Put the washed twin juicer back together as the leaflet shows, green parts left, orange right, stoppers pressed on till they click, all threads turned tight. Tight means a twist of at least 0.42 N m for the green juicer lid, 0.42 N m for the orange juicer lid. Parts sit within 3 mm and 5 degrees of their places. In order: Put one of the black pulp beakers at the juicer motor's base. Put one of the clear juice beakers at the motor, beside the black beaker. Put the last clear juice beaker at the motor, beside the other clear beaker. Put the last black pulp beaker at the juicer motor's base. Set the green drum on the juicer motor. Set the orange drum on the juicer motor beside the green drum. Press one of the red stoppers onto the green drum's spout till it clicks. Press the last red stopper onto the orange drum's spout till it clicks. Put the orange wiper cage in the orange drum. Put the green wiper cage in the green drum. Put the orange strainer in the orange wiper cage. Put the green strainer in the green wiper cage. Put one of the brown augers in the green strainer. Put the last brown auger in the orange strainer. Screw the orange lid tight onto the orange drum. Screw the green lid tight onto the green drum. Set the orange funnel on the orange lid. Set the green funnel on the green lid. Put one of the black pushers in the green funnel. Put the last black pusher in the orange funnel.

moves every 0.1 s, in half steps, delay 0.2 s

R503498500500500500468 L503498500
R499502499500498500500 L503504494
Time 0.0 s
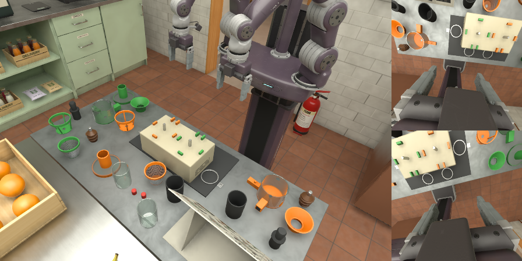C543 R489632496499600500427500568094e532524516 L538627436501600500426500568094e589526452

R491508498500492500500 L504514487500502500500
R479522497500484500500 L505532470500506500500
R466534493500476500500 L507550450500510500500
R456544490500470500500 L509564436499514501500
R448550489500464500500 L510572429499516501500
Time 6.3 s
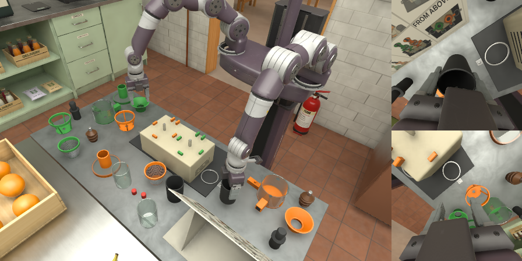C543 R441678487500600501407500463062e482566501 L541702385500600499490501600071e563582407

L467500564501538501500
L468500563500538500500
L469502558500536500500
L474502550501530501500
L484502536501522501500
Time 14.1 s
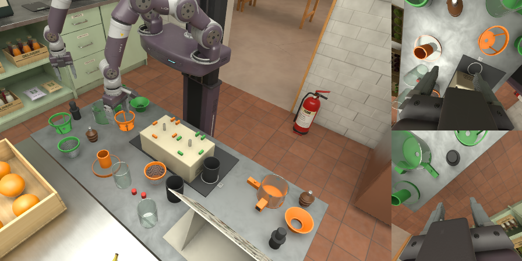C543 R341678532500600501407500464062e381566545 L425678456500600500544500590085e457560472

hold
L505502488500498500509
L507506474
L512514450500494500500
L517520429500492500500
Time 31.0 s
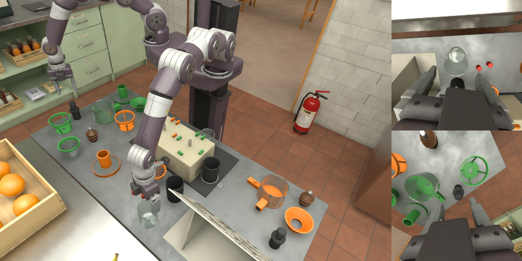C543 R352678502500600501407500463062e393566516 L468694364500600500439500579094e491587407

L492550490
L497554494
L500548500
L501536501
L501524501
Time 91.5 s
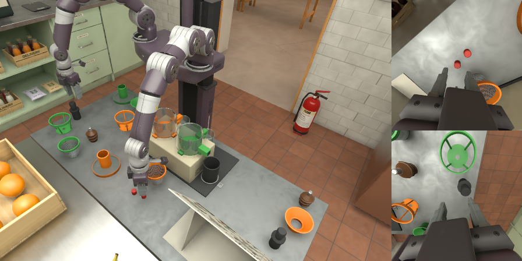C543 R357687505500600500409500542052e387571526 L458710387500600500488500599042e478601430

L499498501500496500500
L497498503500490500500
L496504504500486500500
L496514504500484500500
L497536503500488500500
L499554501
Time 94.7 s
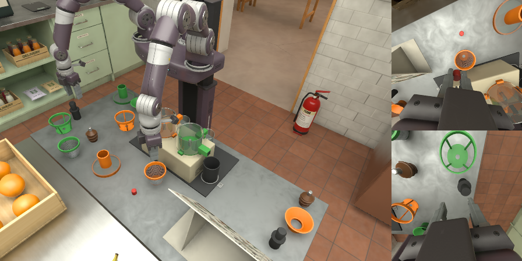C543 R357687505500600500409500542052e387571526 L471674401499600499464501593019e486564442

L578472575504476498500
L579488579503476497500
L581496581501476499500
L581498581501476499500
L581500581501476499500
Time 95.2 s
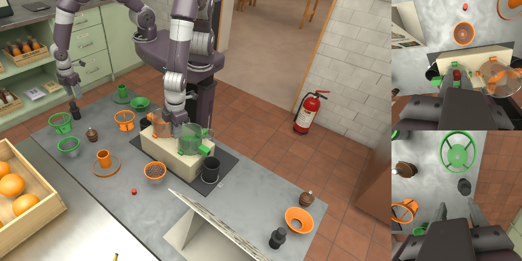C543 R357687505500600500409500542052e387571526 L490665421500600499445501583019e498549455

L582502579501476499500
L580502578501476499500
L575504575501478499500
L557516559501482499500
L540530539501488499500
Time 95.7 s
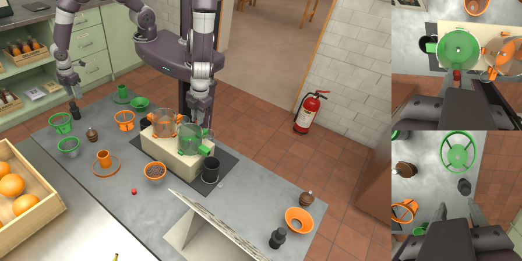C543 R357687505500600500409500542052e387571526 L511666441499600499428500569019e510543465

L522552520501494499500
Re499500499 L510566507501498499500e512554451
L504556501
L501536501
L502518504
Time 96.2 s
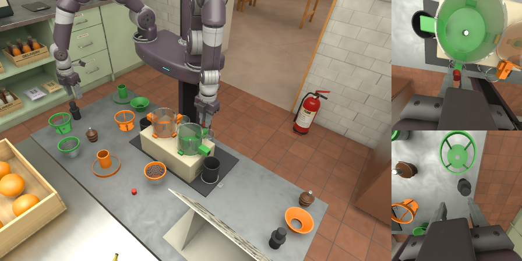C543 R357687505500600500409500542052e387571526 L518678448500600501423500564019e516550461

L502508504
hold
hold
L500498500
hold
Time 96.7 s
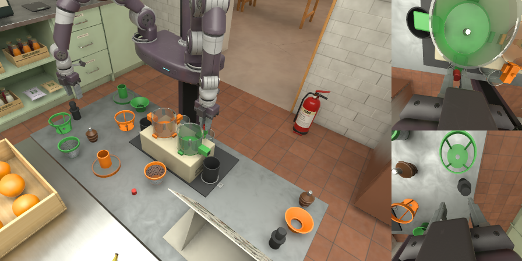C543 R357687505500600500409500542052e387571526 L518682448500600500423500564019e517555457

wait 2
L499500501
L496502499
L491504498
L491504498
L493502496
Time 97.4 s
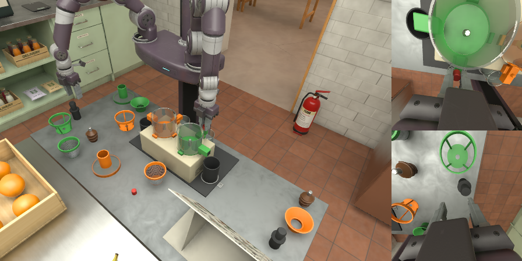C543 R357687505500600500409500542052e387571526 L518682448500600500423500564019e517555456

L493502496
L493504496
L494506497
L496508499
L499508501
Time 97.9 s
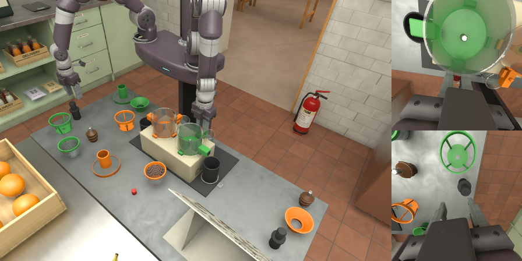C543 R357687505500600500409500542052e387571526 L515683447500600500423500564019e515557455

L501508501
L501512501
L500510500
L500512500
L500516500
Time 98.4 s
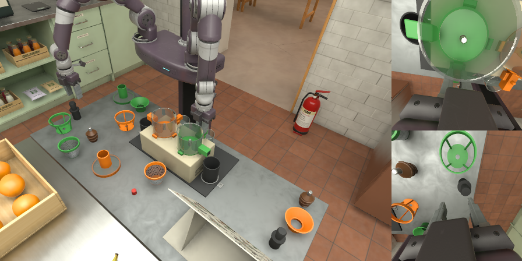C543 R357687505500600500409500542052e387571526 L515686446500600500423500564019e514559453

L500516500
hold
L501500499
L500500500
hold
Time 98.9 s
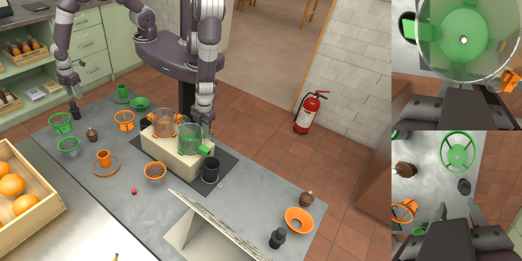C543 R357687505500600500409500542052e387571526 L515687446500600500423500564019e514560452

hold
hold
hold
L501498501
hold
hold
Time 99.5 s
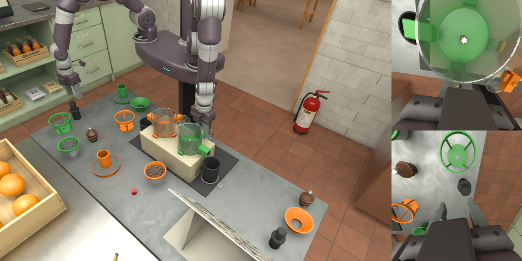C543 R357687505500600500409500542052e387571526 L515687446500600500423500564019e514560453

hold
hold
L499498501500500500513
hold
hold
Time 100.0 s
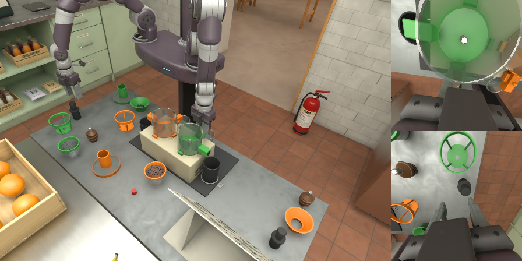C543 R357687505500600500409500542052e387571526 L515687446500600500423500564019e514560453

L501500501
hold
hold
hold
L503486506
L508468510
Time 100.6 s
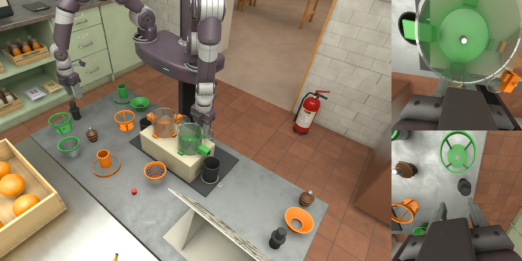C543 R357687505500600500409500542052e387571526 L515687446500600500423500564032e514560453

L508442512
L508424510500500500510
L500422503
Re501500501 L487434491e485450540
L462462471
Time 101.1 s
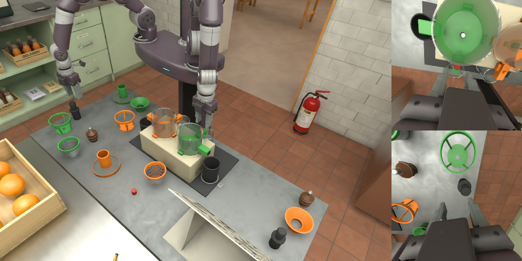C543 R357687505500600500409500542052e387571526 L516674448500600500423500564042e515550462

L441488452
L425500437
L416502432
L414500431
L411500431
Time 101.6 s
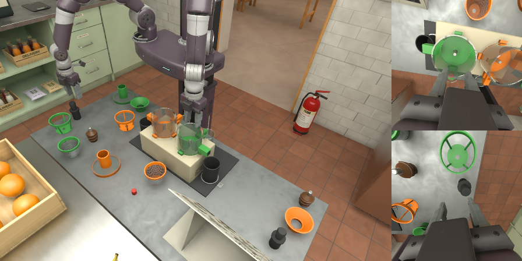C543 R356687505500600500409500542052e387571526 L502667437501600501423501564042e507545464

L411504431
L414510431
L416524432
L419540435
L425556440
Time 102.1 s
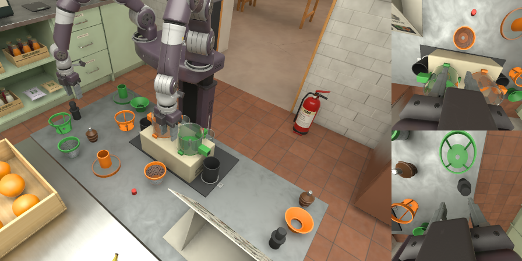C543 R356687505500600500409500542052e387571526 L480669418501600501423500564042e494552454

L429564444497500503500
L435570447
L439576451
L442582453
L447586457
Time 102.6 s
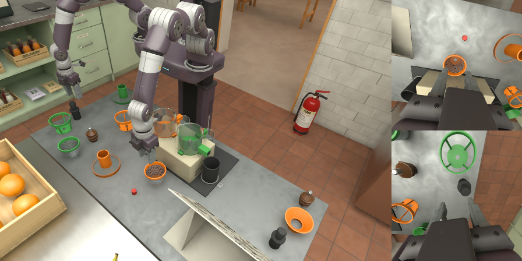C543 R356687505500600500409500542052e387571526 L461685402501600501423500564042e481570441

L454580464
L465572474
L478554483
L488536492
L494518497
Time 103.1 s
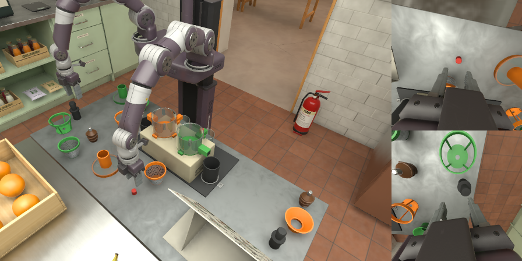C543 R356687505500600500409500542052e387571526 L449706392501600501423500564042e473596434

L499508501
hold
hold
hold
L501512501
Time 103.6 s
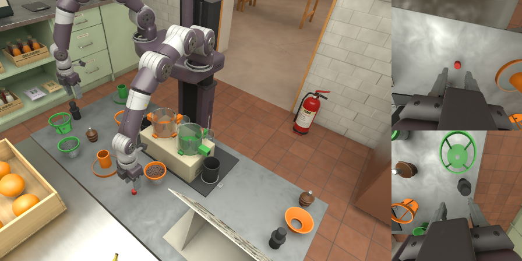C543 R357687505500600500409500542052e387571526 L448710392500600500423500564042e472602434

L499526501
L497542503
L497552503
L500546503
L501532501
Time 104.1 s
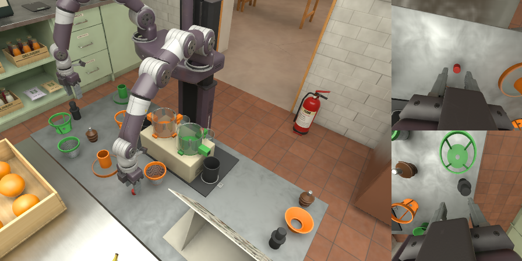C543 R356687505500600500409500542052e387571526 L447717392500600500423500564042e471607433

L501516501
L501506501
hold
hold
L501498501500500500460
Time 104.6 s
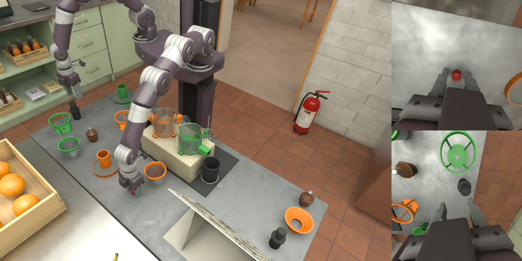C543 R357687505500600500409500542052e387571526 L447724392500600500423500564042e471615434

L501498501500500500460
L501498501500500500460
hold
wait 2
R507504490 L502484504
R516510474 L502464504
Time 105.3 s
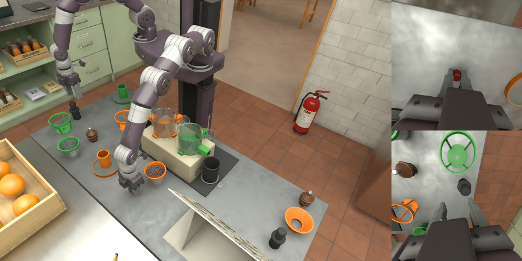C543 R356687505500600500409500542052e387571526 L447724392500600500423500564019e471616434

R525518455 L501436501
R528522445 L501412501
R526520453 L501394501
R520512466 L502390504
R510506482 L502396504
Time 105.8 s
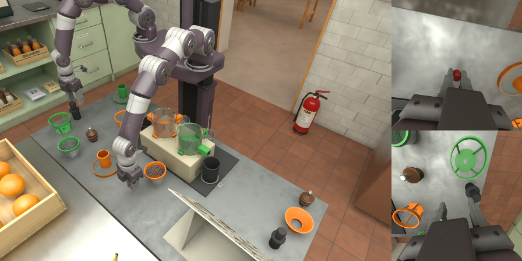C543 R361690496500600500409500542052e389575520 L447712392500600499423500564019e471603434

R504502493 L502410504
L501434501
L501458501
R501498501 L501478501
L501488501
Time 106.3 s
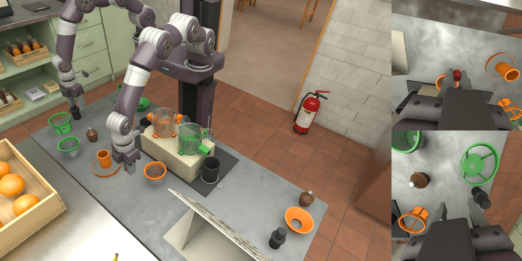C543 R363693491500600500409500542052e391577517 L447687392500600500423500564019e473583437

hold
hold
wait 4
R500500503
hold
hold
